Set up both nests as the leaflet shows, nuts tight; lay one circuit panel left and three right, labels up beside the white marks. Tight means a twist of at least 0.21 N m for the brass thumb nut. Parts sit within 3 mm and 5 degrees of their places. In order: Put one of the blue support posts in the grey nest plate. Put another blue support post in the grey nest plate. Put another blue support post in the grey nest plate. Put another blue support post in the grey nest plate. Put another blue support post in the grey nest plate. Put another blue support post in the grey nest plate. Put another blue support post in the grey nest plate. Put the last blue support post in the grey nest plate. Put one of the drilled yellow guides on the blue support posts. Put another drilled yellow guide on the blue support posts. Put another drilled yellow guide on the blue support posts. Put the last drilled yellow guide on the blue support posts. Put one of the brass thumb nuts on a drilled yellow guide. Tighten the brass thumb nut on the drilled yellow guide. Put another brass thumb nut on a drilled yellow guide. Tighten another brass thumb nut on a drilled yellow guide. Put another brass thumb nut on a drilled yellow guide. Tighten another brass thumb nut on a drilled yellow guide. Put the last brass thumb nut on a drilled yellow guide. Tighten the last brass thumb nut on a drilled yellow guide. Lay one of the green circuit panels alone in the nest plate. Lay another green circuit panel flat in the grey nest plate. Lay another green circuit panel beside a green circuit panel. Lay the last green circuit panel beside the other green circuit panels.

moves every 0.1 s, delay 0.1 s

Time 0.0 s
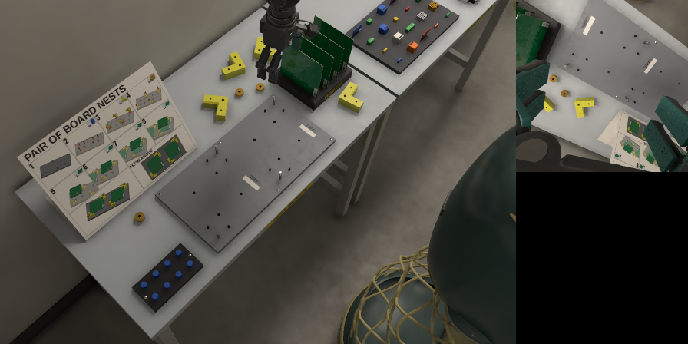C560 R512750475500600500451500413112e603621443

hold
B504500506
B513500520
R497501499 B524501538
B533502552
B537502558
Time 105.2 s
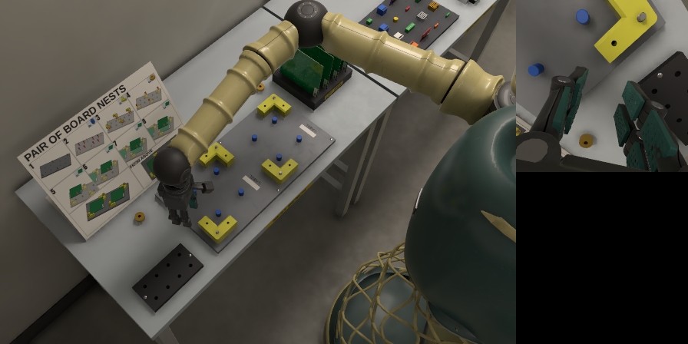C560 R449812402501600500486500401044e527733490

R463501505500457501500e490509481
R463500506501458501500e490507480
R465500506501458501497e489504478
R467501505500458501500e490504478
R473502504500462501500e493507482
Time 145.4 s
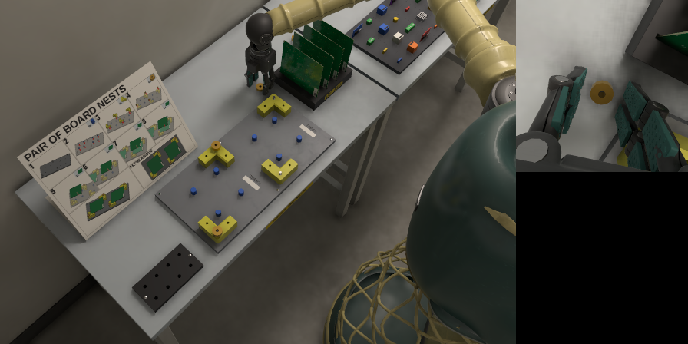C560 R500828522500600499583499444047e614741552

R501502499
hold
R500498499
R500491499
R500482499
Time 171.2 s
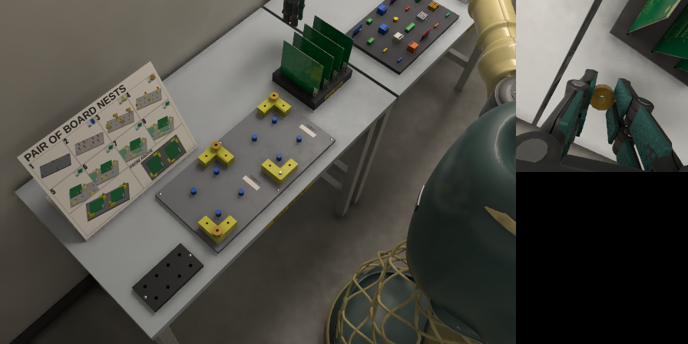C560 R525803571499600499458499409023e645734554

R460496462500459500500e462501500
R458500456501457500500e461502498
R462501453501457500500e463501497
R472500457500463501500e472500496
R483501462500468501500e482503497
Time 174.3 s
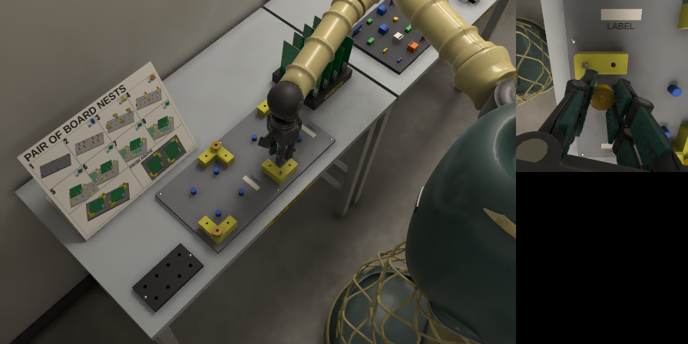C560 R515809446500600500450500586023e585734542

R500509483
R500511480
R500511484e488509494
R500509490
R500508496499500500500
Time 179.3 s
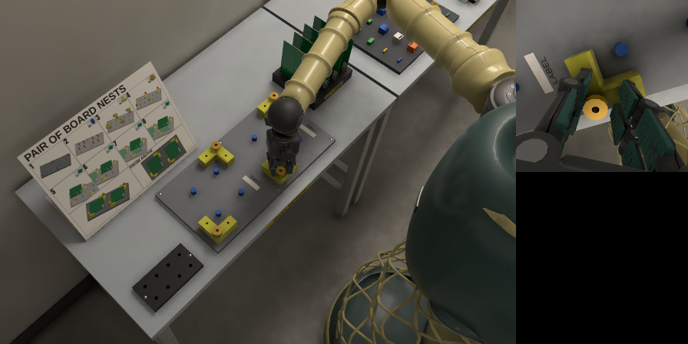C560 R514818442500600499598500518033e582746541

R498500467e472504484
R507500468
R513500484
R513500497
hold
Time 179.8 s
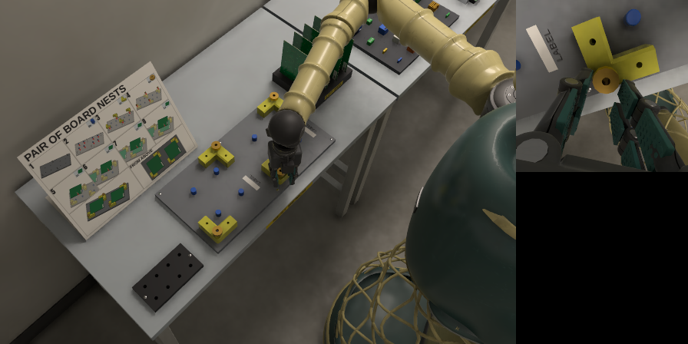C560 R517818432501600500598499518035e575747537

hold
hold
R501500519e516501509
R496500535e526499514
R491500528
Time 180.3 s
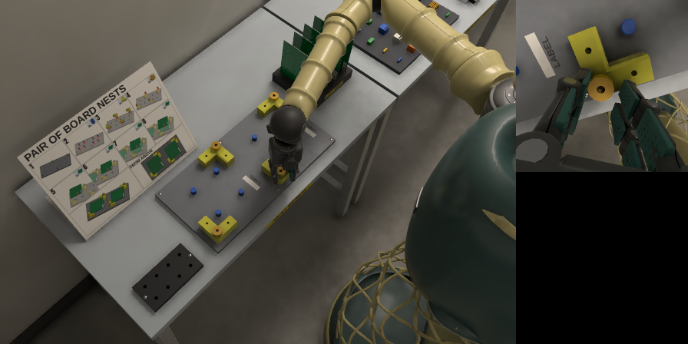C560 R516818437500600499598500519035e578747538

R488500506
R492500479
R502500464e473504485
R510499473e485505491
R513499494e504503502
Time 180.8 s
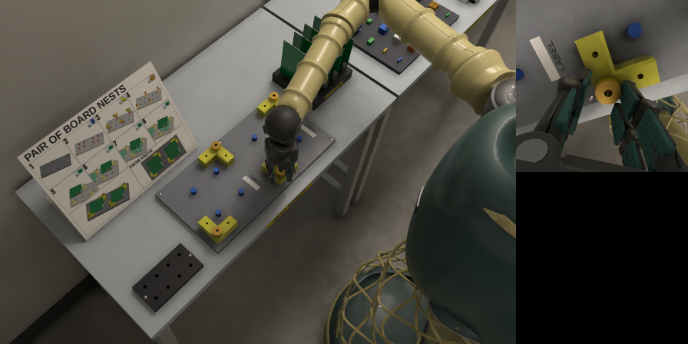C560 R515818433501600500598499518034e576746537

R507500520e522497513
R498501535e528496516
R491501526e515499508
R487500506
R492500480
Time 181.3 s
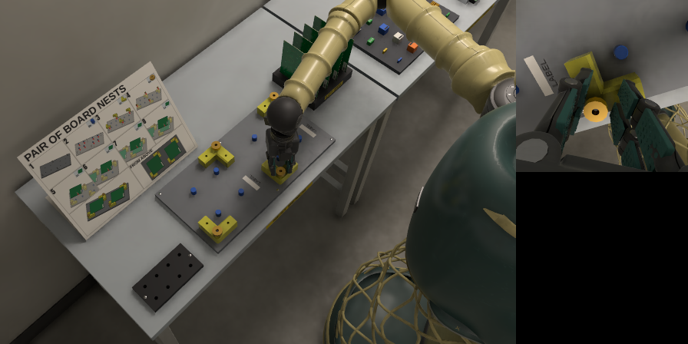C560 R514818442500600499598500518033e582746541

R502500465e473504484
R510500472e485505491
R513500493e504503502
R508500520e522497513
R498500535e528495516
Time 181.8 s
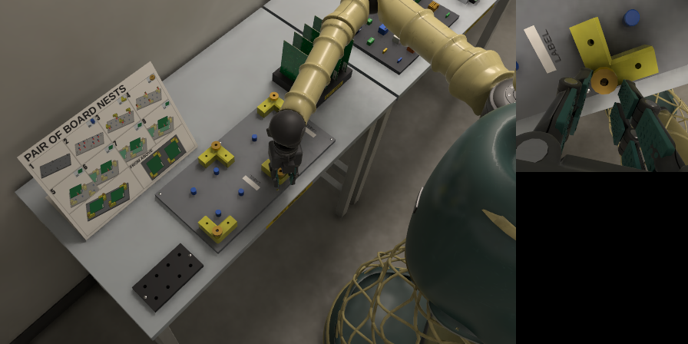C560 R517818433500600500598500519036e576747537

R491500526e515498508
R487499505
R492499480
R502500465e473505484
R510499473
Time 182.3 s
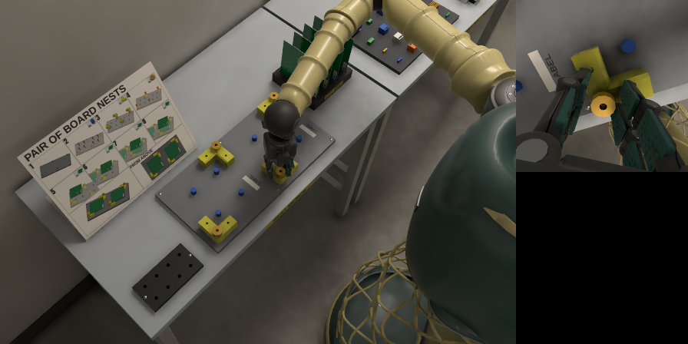C560 R514818437501600500598499519035e579746539

R514499490
R510500509
R502500518
R497500515
R495500507e501501501
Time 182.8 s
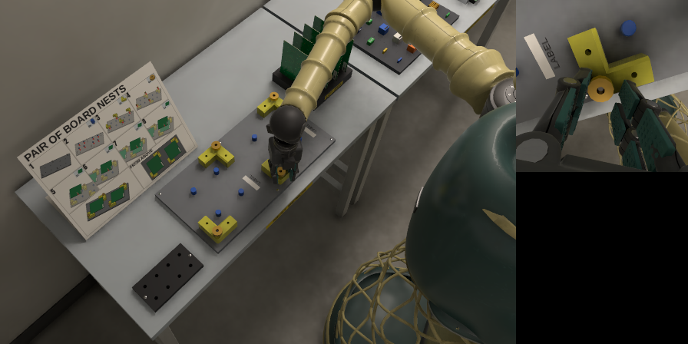C560 R516818436500600499598500519035e578746539

Re497502498
R497500498
hold
hold
R501499501500500500482
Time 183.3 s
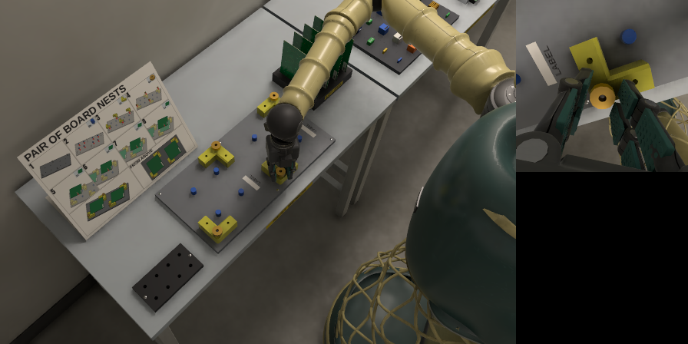C560 R515818437501600499598499518033e578746538

hold
hold
R500500499
R500500499500503500500
R500500500500517500500e501504500
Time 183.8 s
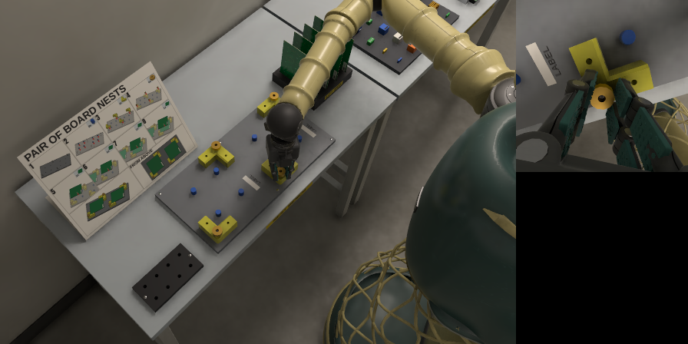C560 R515818437501600499598499518023e578746539

R501500500500531500500
R500500500500495500500e500499500
hold
hold
hold
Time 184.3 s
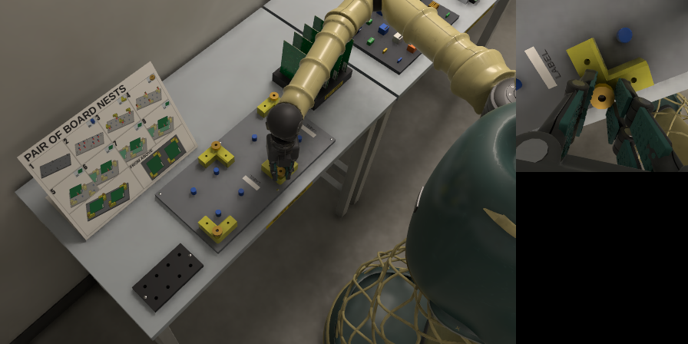C560 R515818437501600499599499512023e579747539

hold
R500500500500519500500
R500500500500535500500e501504500
R500500500500527500500
R500500500500511500500
hold
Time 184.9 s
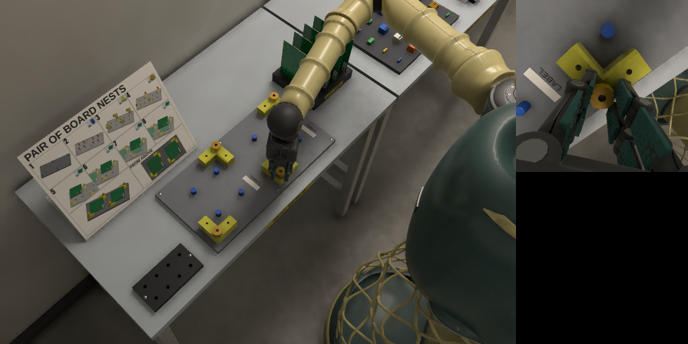C560 R515818437500600499598499481024e579748539

hold
R500500499500502500522
hold
R500500500500501500500
hold
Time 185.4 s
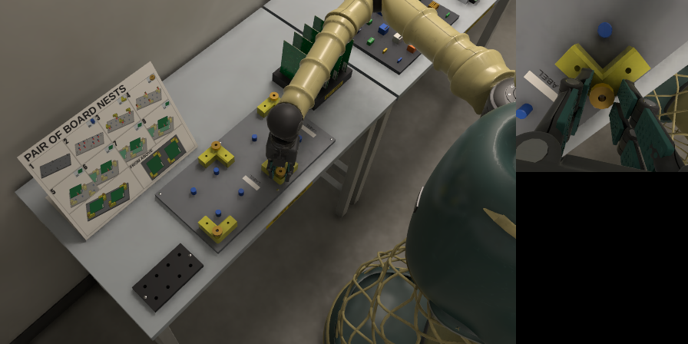C560 R515818437500600499598499479042e579748539

R500498500
R500491499
R500483500500501500500e501495501
R501477506500505500500
R503474516500511500493
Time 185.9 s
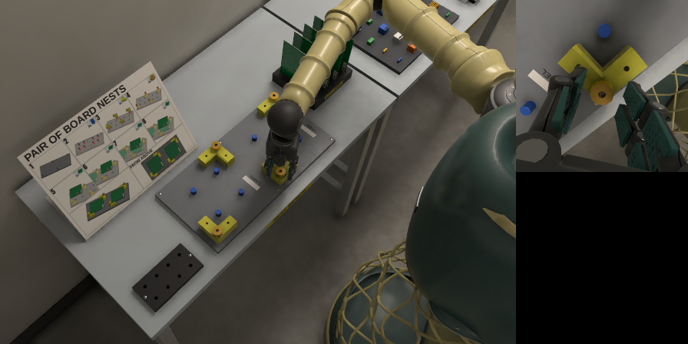C560 R515815437500600499598499478046e579746539

R505476532499521500500e531486516
R507479545499531500492e545492521
R509480554499537500500e552493521
R509480556499539500494e553489519
R509479557499539500500e555489517
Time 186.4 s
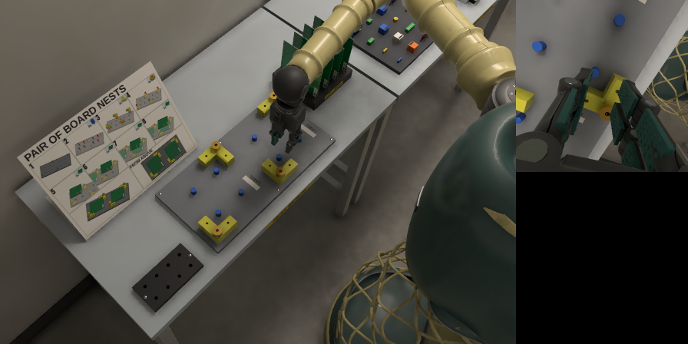C560 R518802456500600498578499438034e598740547

R509478556499538500500e552491513
R509479556499538499500e548491510
R509481555499538499500e545492508
R508480556498539499500e543493505
R509480555498539499503e540494503
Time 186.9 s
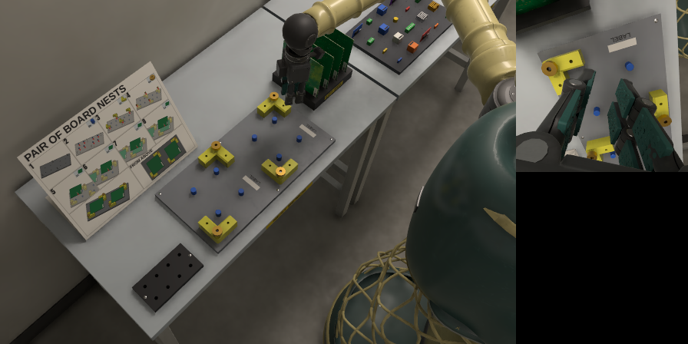C560 R523791486498600496517497401028e626735554

R509479556498540499500e538495502
R509480553499540499496e533496501
R507484544499537499500
R505489533499531499500
R503493522500519499500
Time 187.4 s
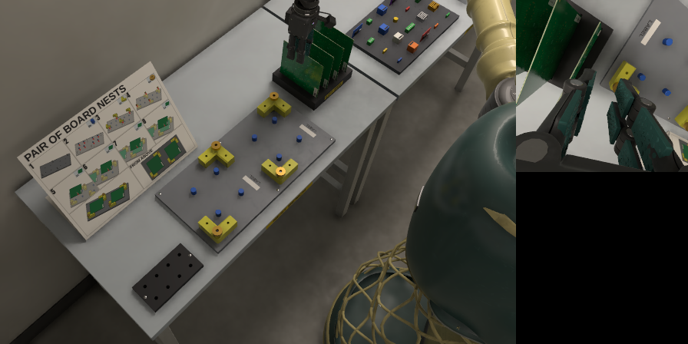C560 R528781515496600494447493416026e645732554

R502496514500508500500
R501498511500503500500
R501500510
R501504506
R501507502
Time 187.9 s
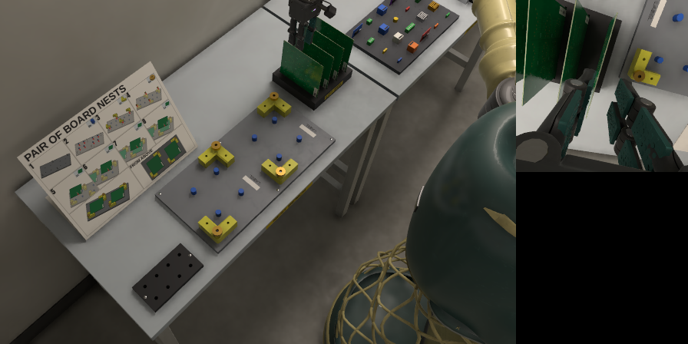C560 R529779524496600494432493427026e649732554

R500505499
hold
hold
hold
hold
R501504500
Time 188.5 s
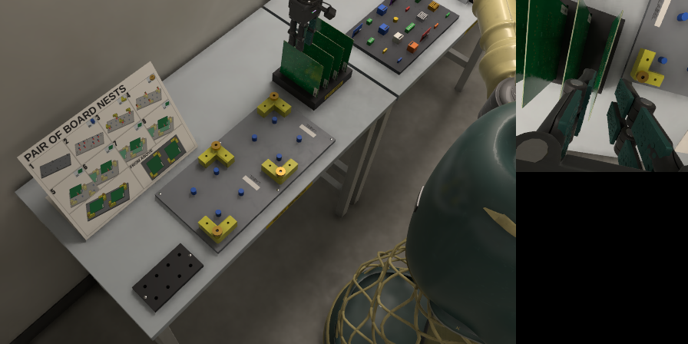C560 R529781524496600494432493427026e649732554

R501510500
R501518500
R500521499e501508501
R500519499
R500513499500500500474
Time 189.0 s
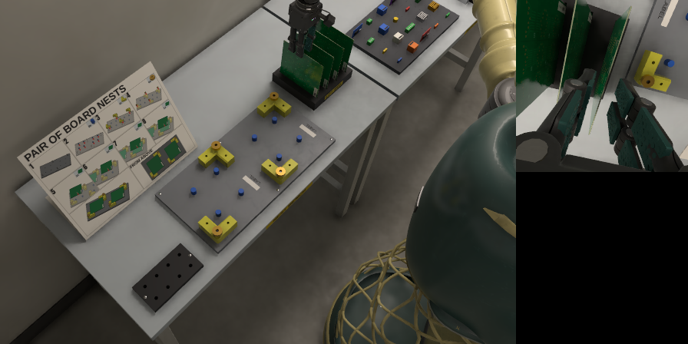C560 R530789525496600494432493427026e650734554

R500506499
hold
hold
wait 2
R500498500
R500491500
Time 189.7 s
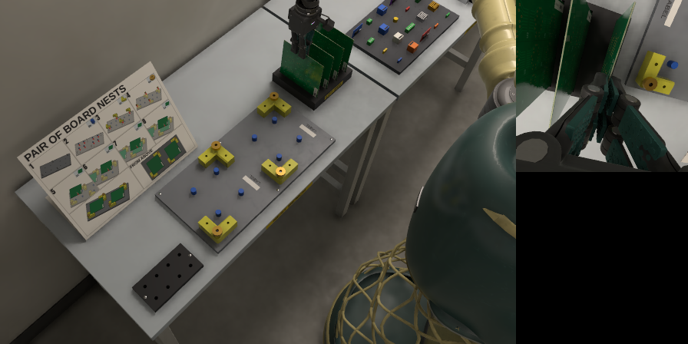C560 R530792524496600494432493427001e650735554

R501480500
R502462501
R501452499500499500500
R494455492498496500500e488491500
R486468481495491499500e478496501
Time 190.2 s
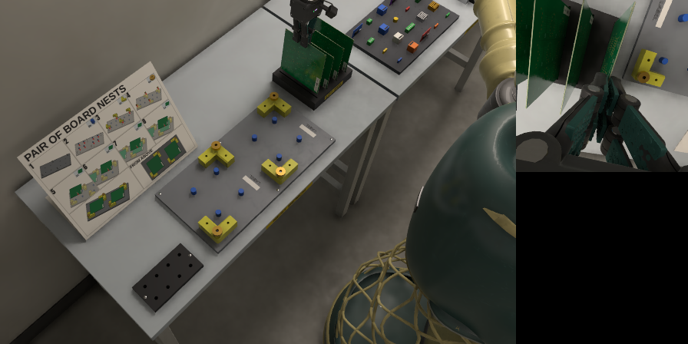C560 R530778525495600494432492427001e650731554

R475488468491485499500e466500501
R466503457488481499500
R462510451487479499500
R461510449486478500500e447507495
R462510450486478500500e447511493
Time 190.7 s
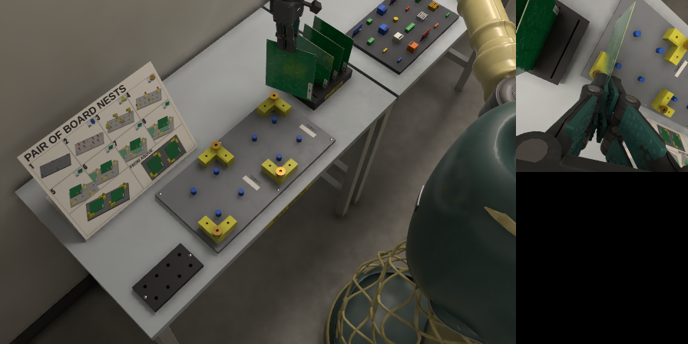C560 R516772507501597477455480413001e630730554

R462510450486478500500e444513490
R462509450486479501500e442513486
R463510450486479500500e443516483
R463510450486478500500e441516479
R462510451487479500500e441516475
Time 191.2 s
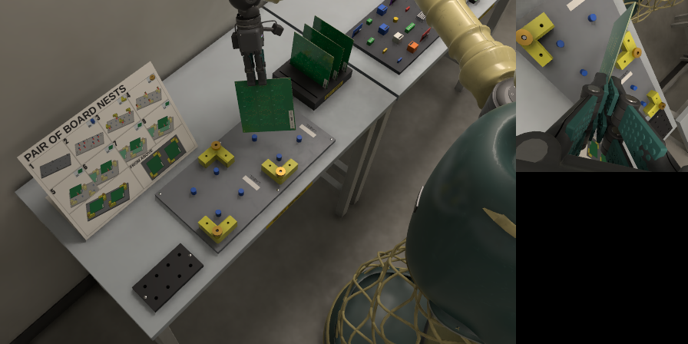C560 R496777481516588456492456410001e599737548

R463511451487479500500e440520470
R463509450486478500500e440520465
R463510451487479500500e440519460
R463510451487479500500e441517455
R463511450487478500500e441506450
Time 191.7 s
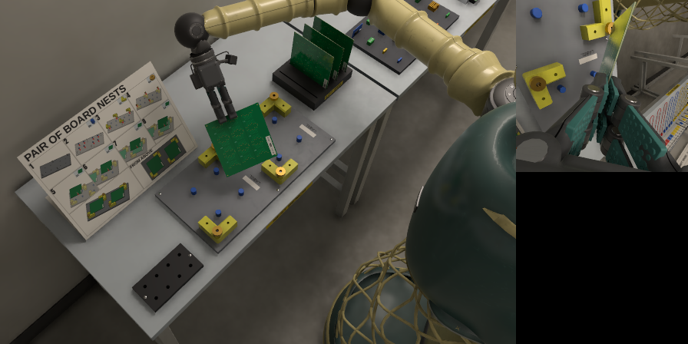C560 R475783456537575445525435428001e566747531

R465511452487479500500e444493448
R472514460490483500500e455487454
R481518470493488501500e469489465
R490520484496494501500e484496480
R497519495499498501500e494504492
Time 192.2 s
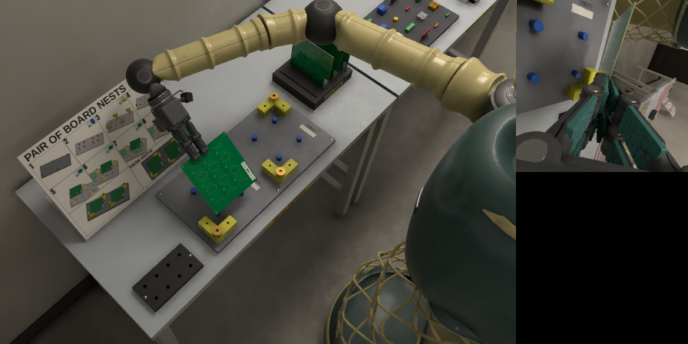C560 R458790433556563446545422456001e539746506

R501512500
hold
hold
hold
R500507501500500499500e501508500
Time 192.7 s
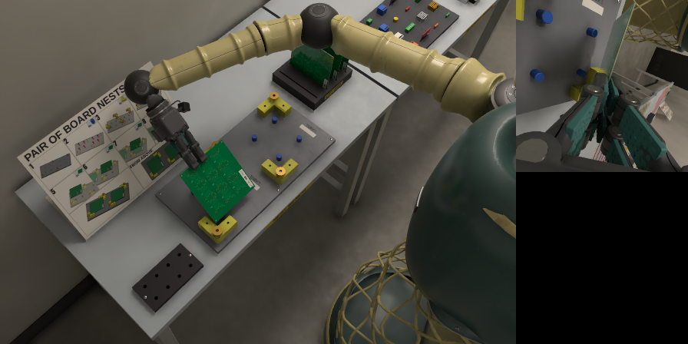C560 R458796431557563447546422457001e537747504

R500514502
R500516501
R499513500
R500512498
R499508498500500500520
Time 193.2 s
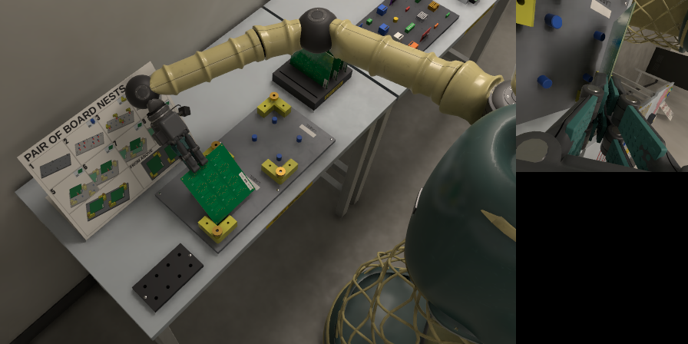C560 R458802432557562447546422458001e537751503

R499504498
hold
hold
R500501500501500501500
R498507501503500503500
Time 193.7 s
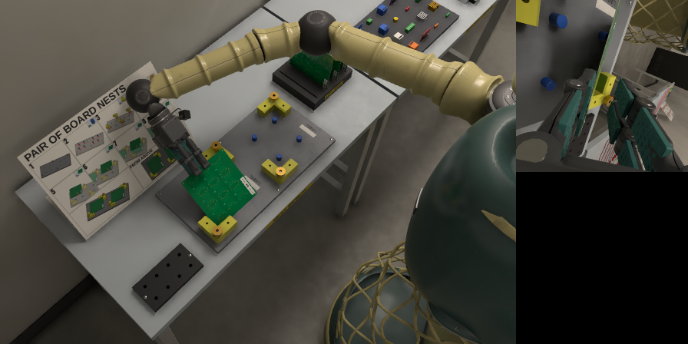C560 R457804431557562447546422458026e537752502

R495513502505500506500
R493517503508500508500e501500501
R492520503509500510500e501498502
R493519502508500509500e501495502
R494515501507500508500e500497501
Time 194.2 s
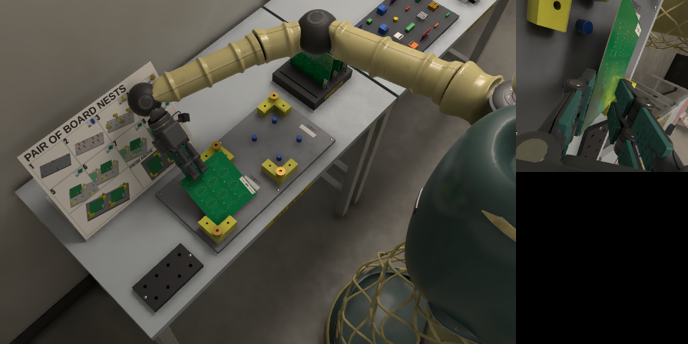C560 R455812433550574454554433450026e537751503

R494512499506500507500
R495511498505501505500
R495509497
R496507497501500501500
R496506499
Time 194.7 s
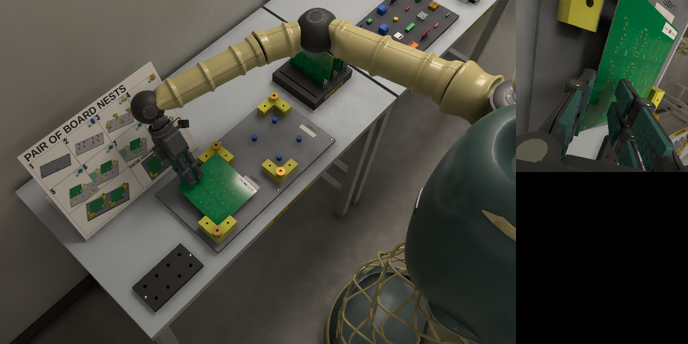C560 R452818432542582461560443443026e536750502

R496504501
R496503502
R496502503
R496501505
R495500505
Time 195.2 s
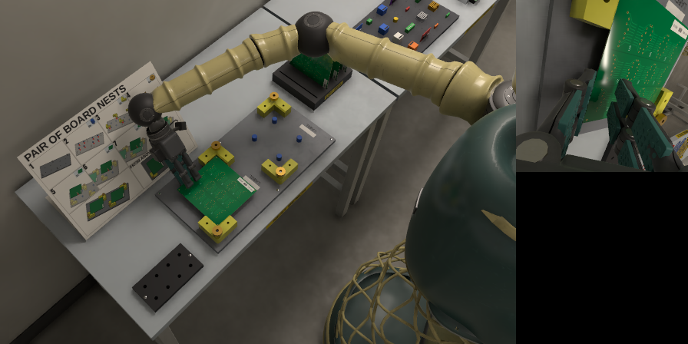C560 R449821433541583462560444444026e535751500

hold
hold
hold
R499491502
R498482504e500493502
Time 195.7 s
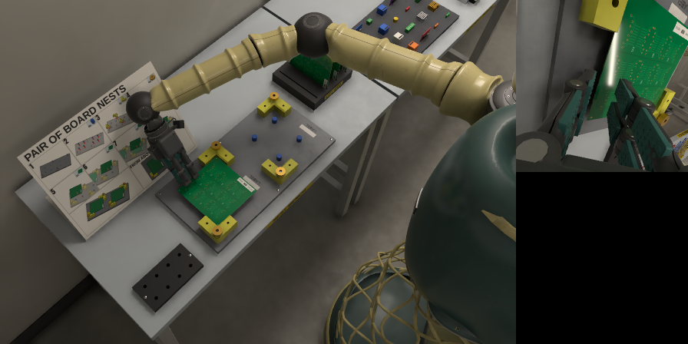C560 R448821434541583462560444443026e535750500

R500471510501502500500e505487509
R507467517502504500500e511482518
R520470529506510500500e526477535
R533478538509517500500e539476548
R540484544510519499500e547478551
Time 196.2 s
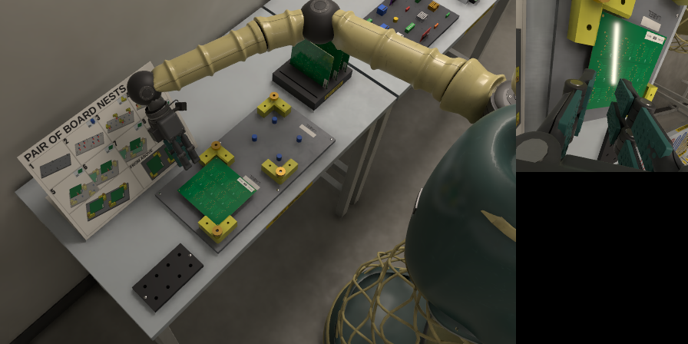C560 R451807442538585463556447436026e540742508

R541485545510519499500e548479546
R540486543510518499500e550481542
R541485543510518499500e551479538
R542486544511519499500e551481534
R542487544511519499500e551485530
